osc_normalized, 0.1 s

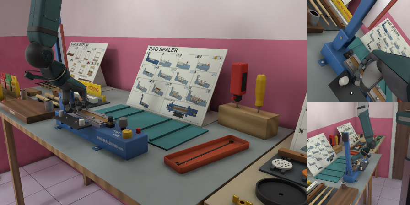R 376 -251 869, -1 -7 -100, 81 -58 3, 1, tips 19 35 105, 19 58 107, 7 44 70. Base. Camera -499 -459 1138, 96 -5 -26, -6 -100 -1

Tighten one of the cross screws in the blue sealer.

[0.000, 0.000, 0.000, 0.000, 0.000, 0.000, 0.94, -0.027, 0.000, -0.002, 0.018, -0.007, -0.002, 0.000, 0.000, 0.000, 0.000, 0.000, 0.000]
